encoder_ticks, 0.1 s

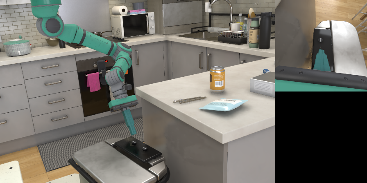R joints -4 64 113 121 -35 -61 136, 265 -495 756, 3 -54 -84, -100 -5 0, 0. Camera -211 -1590 1341, 40 86 -31, 89 -45 -8
2006,2776,3330,3428,1655,1356,3600,0

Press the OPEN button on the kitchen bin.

2008,2771,3335,3417,1662,1362,3601,0
